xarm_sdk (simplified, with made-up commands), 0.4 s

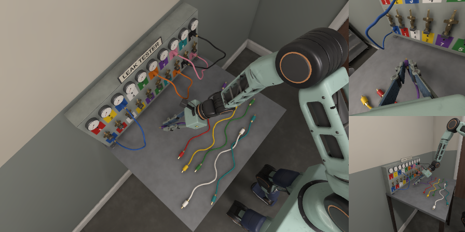R 596 75 70, 55 55 -63, 71 -71 0, 13. Base. Camera 319 224 938, 30 -21 -93, -75 -65 -10
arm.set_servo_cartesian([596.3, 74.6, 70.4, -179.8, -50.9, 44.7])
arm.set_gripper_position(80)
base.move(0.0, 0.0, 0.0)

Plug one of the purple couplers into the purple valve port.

arm.set_servo_cartesian([638.3, 45.1, 70.5, -179.9, -53.6, 20.0])
arm.set_gripper_position(0)
base.move(0.2, 0.0, 0.0)
